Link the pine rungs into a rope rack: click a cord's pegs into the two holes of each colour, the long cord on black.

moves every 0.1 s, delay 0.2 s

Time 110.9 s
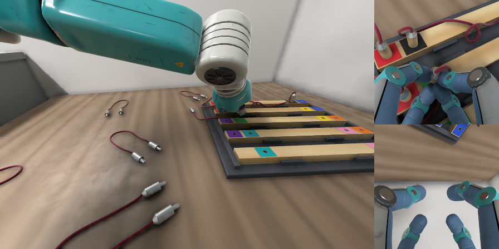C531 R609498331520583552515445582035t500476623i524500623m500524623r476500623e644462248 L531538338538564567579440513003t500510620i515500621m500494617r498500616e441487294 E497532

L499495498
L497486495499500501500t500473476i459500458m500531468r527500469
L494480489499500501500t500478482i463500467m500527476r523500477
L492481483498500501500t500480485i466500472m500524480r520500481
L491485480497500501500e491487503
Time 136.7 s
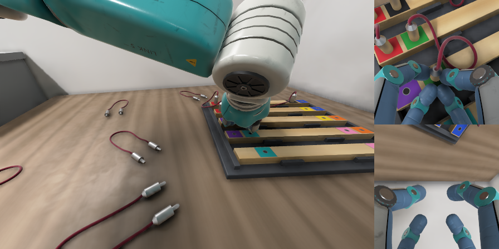C531 R609498331520583552515445582035t500476623i524500623m500524623r476500623e644462248 L531540323530569565585449514007t500514620i518500622m500493617r491500618e447481294 E497532

L497493494t500510503i505500501m500488505r489500504
L495489489t500505502m500490504r491500504
L493484484
L490475483498500499500m500496501r496500501
L486467485495498497500
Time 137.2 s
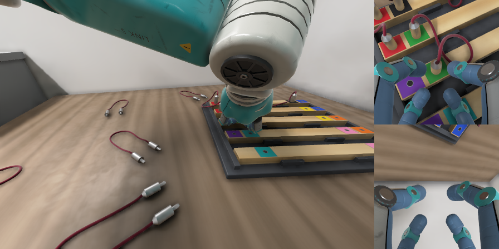C531 R609498331520583552515445582035t500476623i524500623m500524623r476500623e644462248 L529535319531569565585449514032t500524623i523500623m500479622r479500622e445478295 E497532

L479467489489495493500
L471471493481491488500
L461481497471486484500
L453489500464482482500e435511494
L449493502459480482500e435512488
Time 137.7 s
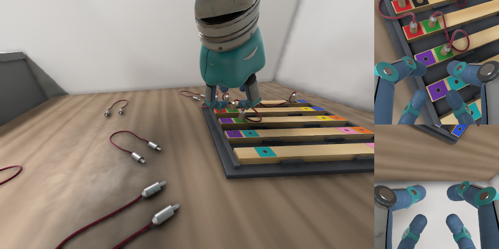C531 R609498331520583552515445582035t500476623i524500623m500524623r476500623e644462248 L518521313535578552575443534034t500524623i524500623m500477623r476500623e432472297 E497532

L448493503457478484500e441515483
L447493502455477488500
L449494501455478491500
L452497501457479495500
L457502501459482498500
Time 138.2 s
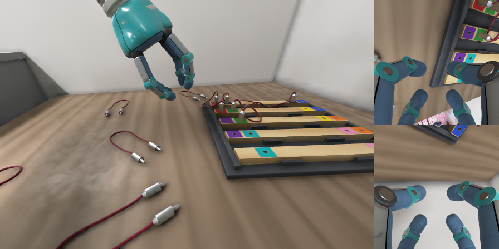C531 R609498331520583552515445582035t500476623i524500623m500524623r476500623e644462248 L491518313549587502534479592034t500524623i524500623m500477623r476500623e399480290 E497532

L468512499465486500500
L480523498472489501500
L491531497481492502500
L499534497488495502500
L502526497493498501500
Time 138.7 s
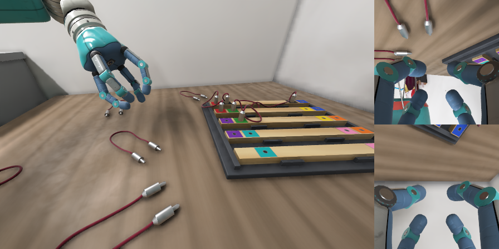C531 R609498331520583552515445582035t500476623i524500623m500524623r476500623e644462248 L473525312556574464505541591034t500524623i524500623m500477623r476500623e390487283 E497532

L502517498496499500500
L501507499
hold
L500499499
hold
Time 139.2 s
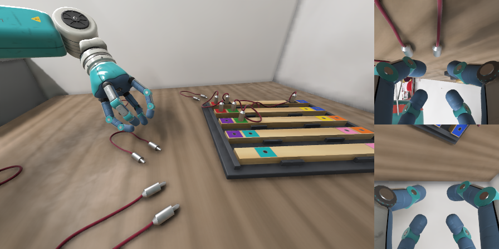C531 R609498331520583552515445582035t500476623i524500623m500524623r476500623e644462248 L473536311557571458502550587034t500524623i524500623m500477623r476500623e392494283 E497532

L501500499
L505505496
L509512493500499501500
L512517490
L514519489
L511514492
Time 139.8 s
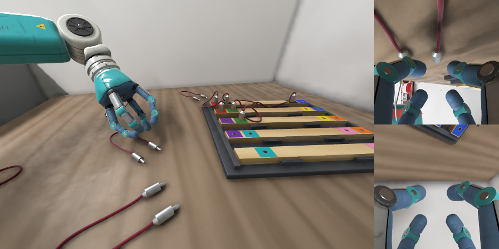C531 R609498331520583552515445582035t500476623i524500623m500524623r476500623e644462248 L476540310557571459501550587034t500524623i524500623m500477623r476500623e393496282 E497532

L506508495
L503503497
hold
hold
L500500499t500502501i501500501
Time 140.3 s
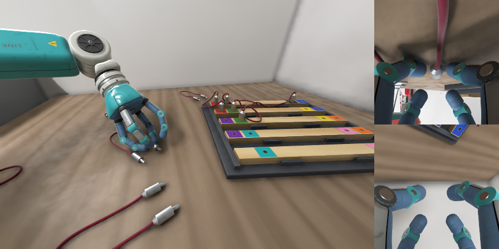C531 R609498331520583552515445582035t500476623i524500623m500524623r476500623e644462248 L480545307557571459501550587032t500522622i523500622m500477623r476500623e395500282 E497532

Lt500498501i498500501m500504500r503500500
L500501499t500490501i490500501m500511501r511500501
L500502499t500489500i489500500m500511500
L500502499t500494500i490500500r511500500
L500502499t500501499i501500499m500507499
L500503499t500490495i487500493m500512494r512500493
Lt500475484i467500475m500530476r529500476
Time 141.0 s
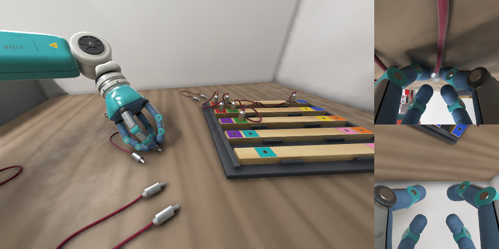C531 R609498331520583552515445582035t500476623i524500623m500524623r476500623e644462248 L480546307557571459501550587015t500515624i516500624m500487623r486500624e395500282 E497532

L500503500t500466471i456500455m500538456r537500456
L500503500t500465467i456500449m500536454r536500454
Li457500451m500535458r535500457
Lt500468470i456500450m500534459r535500458
L499503499
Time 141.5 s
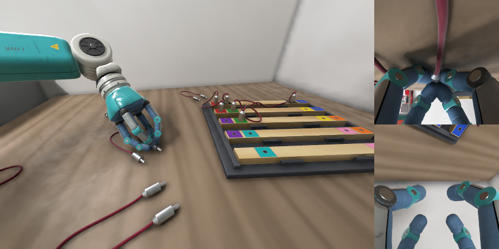C531 R609498331520583552515445582035t500476623i524500623m500524623r476500623e644462248 L480546307557571459501550587001t500510621i514500622m500496618r495500618e395500282 E497532

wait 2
L499497499
L499488499
L500472499502503498500
L499459498506506496500
L496449495514513491500t500471476i459500458m500531467r532500466
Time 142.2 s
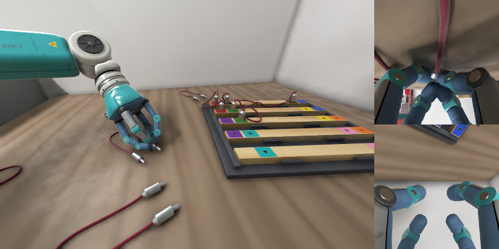C531 R609498331520583552515445582035t500476623i524500623m500524623r476500623e644462248 L480545307557571459501550587001t500510621i514500622m500496618r495500618e395499282 E497532

L493442493521521486500t500474480i461500465m500528474r528500473
L492437491527527483500t500471477i459500459m500531468r531500467
L493436489531531481500t500469472i457500452m500533462r534500461
L495438487533533481500t500468470i456500449m500534459r535500458
L498441485534534481500
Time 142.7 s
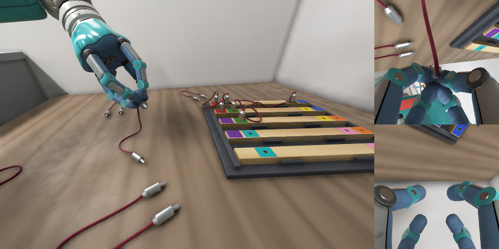C531 R609498331520583552515445582035t500476623i524500623m500524623r476500623e644462248 L477514304559572464541511591001t500510621i514500622m500496618r495500618e387486282 E497532

L503445483535535482500
L508452481535534483500
L513462480532531485500
L516473480529527487500
L519485481524523489500t500469472i457500453m500533463r533500462
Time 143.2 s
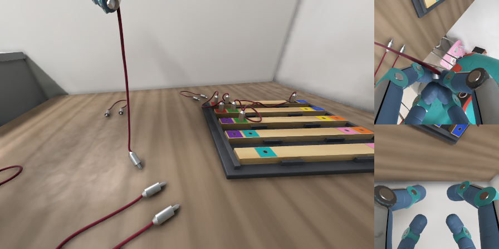C531 R609498331520583552515445582035t500476623i524500623m500524623r476500623e644462248 L478487296563573472576450542001t500510621i514500622m500496618r495500618e387480283 E497532

L521494482521520491500t500473479i460500463m500529472r530500471
L522502483519518492500t500476482i463500468m500526477r527500476
L521509484519518492500m500526476r527500475
L519517489521519492500
L515521498521518493500
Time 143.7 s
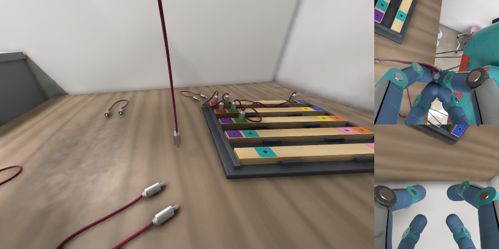C531 R609498331520583552515445582035t500476623i524500623m500524623r476500623e644462248 L489480287566572477569431481001t500510621i514500623m500496618r495500618e395481287 E497532

L509522511519516494500
L503520524516514495500
L497516536512511496500
L493512544508508497500
L491510548507505498500
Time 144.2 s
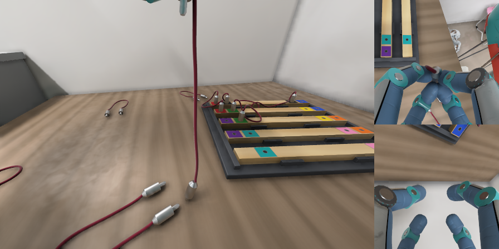C531 R609498331520583552515445582035t500476623i524500623m500524623r476500623e644462248 L495491290568571481547438437001t500510621i514500623m500496618r495500618e399491288 E497532

L490510548506504499500
L492512546505504499500
L496515542505504499500t500474480i461500465m500528473r529500472
L505522534505503499500
L514529523504503499500
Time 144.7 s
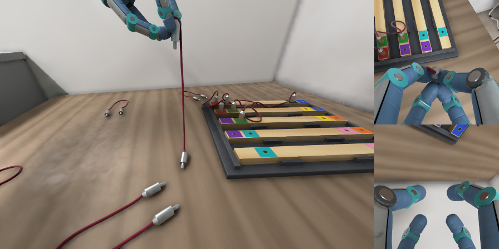C531 R609498331520583552515445582035t500476623i524500623m500524623r476500623e644462248 L491498315568571482538445425001t500510621i514500623m500496618r495500618e402493288 E497532

L524536514504503499500t500473478i460500462m500530471r530500470
L531540507504502499500
L532540503503501499500t500471476i459500459m500531468r532500467
L528536503502501499500t500469472i457500452m500533462r534500461
L521527502502501500500i457500453
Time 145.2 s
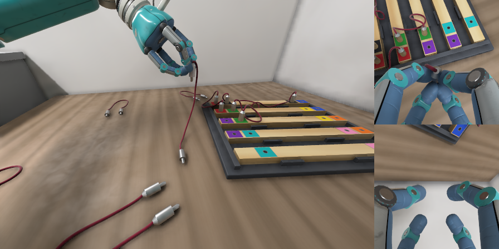C531 R609498331520583552515445582035t500476623i524500623m500524623r476500623e644462248 L500516327568571483532450419001t500510621i514500622m500496618r495500618e413498290 E497532

L514516501502501500500t500473479i460500463m500529472r530500471
L507506500t500476482i463500468m500526476r527500475
hold
L500499499
hold
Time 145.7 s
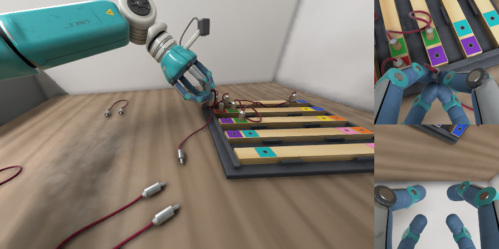C531 R609498331520583552515445582035t500476623i524500623m500524623r476500623e644462248 L510529329569571483530452417001t500510621i514500623m500496618r495500618e421503289 E497532

hold
hold
L512503496497500499500
L523508493494501497500
L525511492494501497500
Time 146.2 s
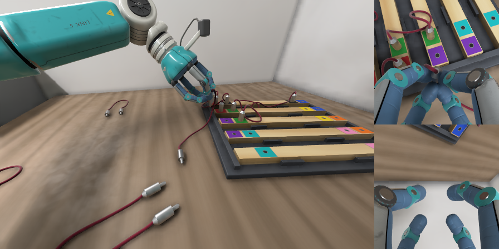C531 R609498331520583552515445582035t500476623i524500623m500524623r476500623e644462248 L510529329569571484530452417001t500510621i514500623m500496618r495500619e421503289 E497532

L519512494496500498500
L511511496
L504509498499500499500
L500507499
L499506499
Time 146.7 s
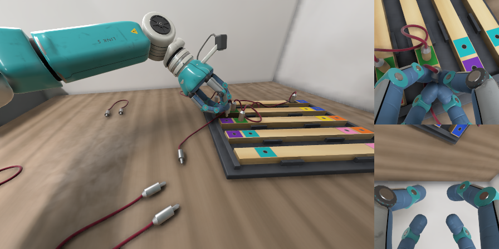C531 R609498331520583552515445582035t500476623i524500623m500524623r476500623e644462248 L521536326571566477527444421001t500510621i514500623m500496618r495500619e431507288 E497532

L500505499
L500505500
Lt500479485i466500474m500523481r523500480
Lt500475482i463500468m500526476r527500475
Lt500473477i460500461m500530470r530500469
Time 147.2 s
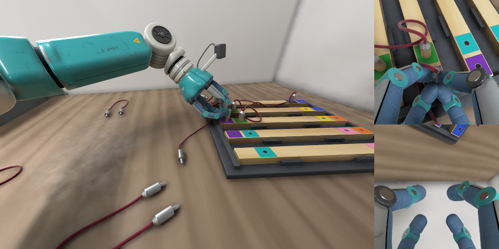C531 R609498331520583552515445582035t500476623i524500623m500524623r476500623e644462248 L521539326572565477526444422001t500510621i514500623m500496618r495500619e431508288 E497532

Lt500470473i457500455m500532464r533500463
L499503499t500468470i456500449m500534459r535500458
L499506499
L499509500
L500511500
L499512499
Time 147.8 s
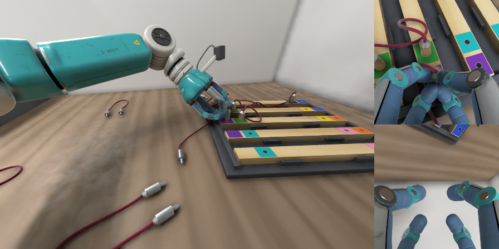C531 R609498331520583552515445582035t500476623i524500623m500524623r476500623e644462248 L521539326572565477526444422001t500510621i514500622m500496618r495500618e431508287 E497532

L499512499
L499512499
hold
hold
R500499500 L499503499
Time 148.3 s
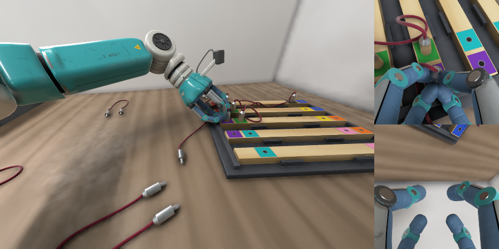C531 R609498331520583552515444582035t500476623i524500623m500524623r476500623e644462248 L521541326573565477526443422001t500510621i514500622m500496618r495500618e431509287 E497532

L499499499
L499498499
hold
Lt500471475i458500458m500531467r532500466
Lt500475481i463500467m500526476r527500475
Lt500476482i463500468
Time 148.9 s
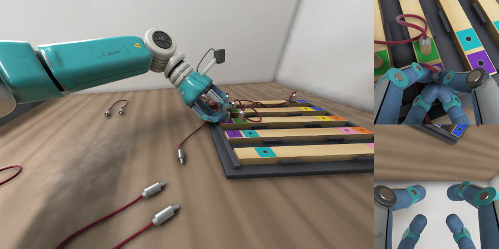C531 R609498331520583552515445582035t500476623i524500623m500524623r476500623e644462248 L520541326572566477527444422001t500510621i514500622m500496618r495500618e431508287 E497532

Lm500526477r527500476
L500498500t500484488i471500479m500517486r518500485
L500497500t500500498i491500494m500498500r499500499
Lt500512502i508500500m500482505r483500504
L501496499t500513502i510500500m500481505r482500504
Lt500513502i512500501m500483504
L500498499t500506501i508500501m500486503r491500502
L497497500t500501500i504500501m500487503
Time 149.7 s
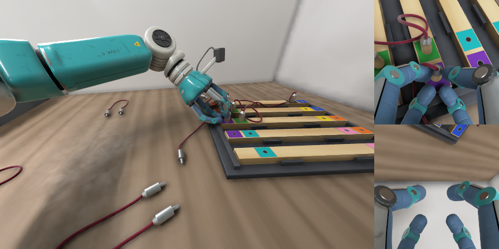C531 R609498331520583552515445582035t500476623i524500623m500524623r476500623e644462248 L521540326572566477527444422019t500520622i518500622m500487620r484500621e431508287 E497532

L493495502m500488503r498500500
L489491503m500492502e493500500
L485485503t500499500i500500501m500497501r501500500e490498500
L482476503499499501500i499500500m500503499e487492503
L482468502496498502500m500505499
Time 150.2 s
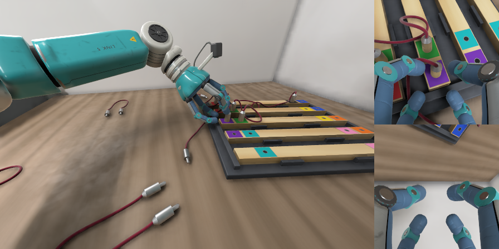C531 R609498331520583552515445582035t500476623i524500623m500524623r476500623e644462248 L517537327572566477527444422040t500525623i525500623m500471624r476500623e428507288 E497532

L484467500490494506500
L486471496484490511500i499500500
L488480492476485517500
L488489488470481522500
L488493486468477522500
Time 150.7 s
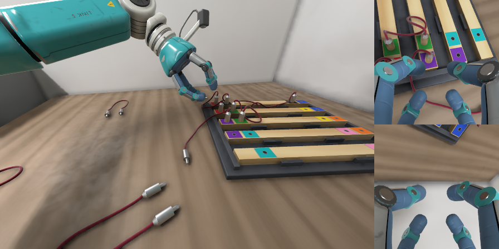C531 R609498331520583552515445582035t500476623i524500623m500524623r476500623e644462248 L509523327567569474539436433035t500524623i524500623m500475623r476500623e423500291 E497532

L488494486469473521500
L487494486471472521500
L487494486472472522500
L487494485472472522500
L487495485472473524500
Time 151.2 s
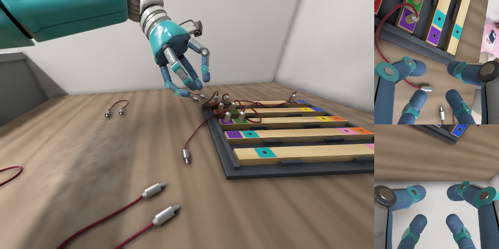C531 R609498331520583552515445582035t500476623i524500623m500524623r476500623e644462248 L501519319553574459582444506035t500524623i524500623m500476623r476500623e421493293 E497532

L489498486473476531500
L492502488474481537500
L495512489478486536500
L497523490483489533500e529492504
L499531492488494526500e530496501
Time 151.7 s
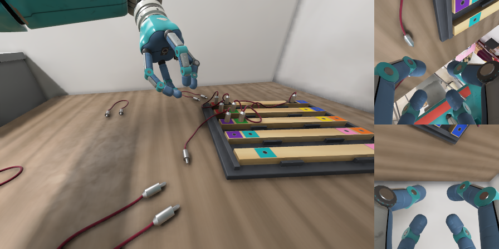C531 R609498331520583552515445582035t500476623i524500623m500524623r476500623e644462248 L495519312536574444583501556035t500524623i524500623m500476623r476500623e422488294 E497532

L501533494491497521500e532499499
L501525496495498513500e523502498
L500516497498499506500
L499507498
L500502499
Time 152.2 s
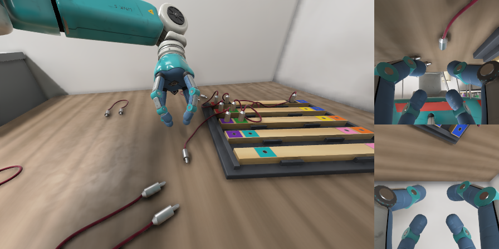C531 R609498331520583552515445582035t500476623i524500623m500524623r476500623e644462248 L494534308510571430564549559035t500524623i524500623m500476623r476500623e438486295 E497532

hold
hold
L502502496
L504507493500499500500
L507513489
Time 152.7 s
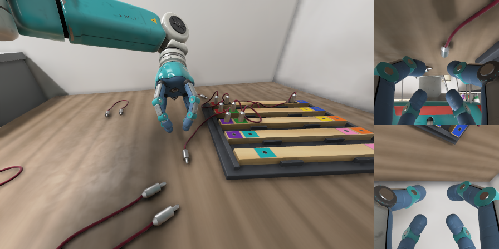C531 R609498331520583552515445582035t500476623i524500623m500524623r476500623e644462248 L494536308509571430564550559035t500524623i524500623m500476623r476500623e439487295 E497532

L508516486
L506515486
L504512489501499500500
L502508492
L500504495
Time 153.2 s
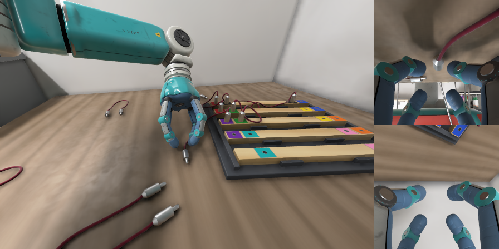C531 R609498331520583552515445582035t500476623i524500623m500524623r476500623e644462248 L497544302510571430563550559035t500524623i524500623m500476623r476500623e438492293 E497532

L500501498
hold
Lt500501501
hold
Lt500498501i497500500m500504500r504500500
L500501498t500489500i489500500m500512500r512500500
Lt500489500i489500500
L500501499t500494500m500509500r509500500
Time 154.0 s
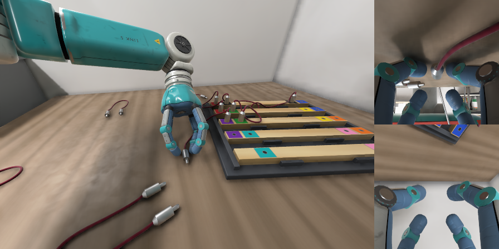C531 R609498331520583552515445582035t500476623i524500623m500524623r476500623e644462248 L498545301511571431563549560032t500522623i522500623m500477623r477500623e437493293 E497532

L500502499t500489493i482500489m500516490r516500490
Lt500477481i466500471m500531473r531500473
L500502499t500467469i458500451m500536456r536500455
L500502500t500468470m500532462r532500462
Lt500470473i459500454m500531465r530500466
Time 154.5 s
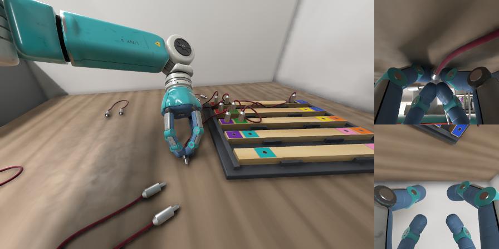C531 R609498331520583552515445582035t500476623i524500623m500524623r476500623e644462248 L498547301511571430563550560005t500513622i514500622m500494618r495500617e437494293 E497532

L500502500
hold
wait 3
L500496500501500499500
L500489499502501498500
L501476499504503495500
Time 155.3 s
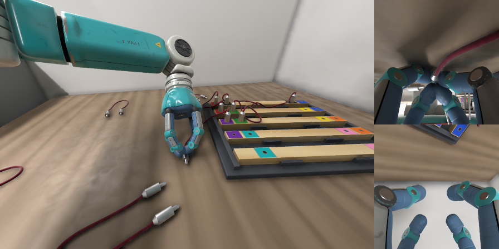C531 R609498331520583552515445582035t500476623i524500623m500524623r476500623e644462248 L498547301511571430563549560002t500511620i514500622m500495616r496500616e437494293 E497532

L501465499507504492500
L503459500512507485500
L505459501518511479500
L508461501525516475500
L510465501531519472500
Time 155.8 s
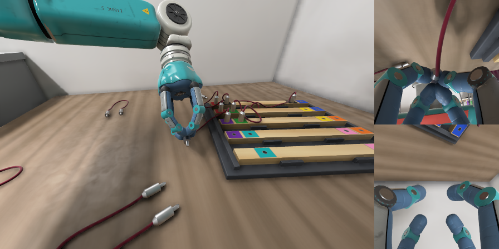C531 R609498331520583552515445582035t500476623i524500623m500524623r476500623e644462248 L499531301518579441575527560002t500511620i514500622m500495616r497500616e426485295 E497532

L512472502536521472500
L512481503538522474500
L514488503541523477500
L514495502542522480500
L512504502539519485500
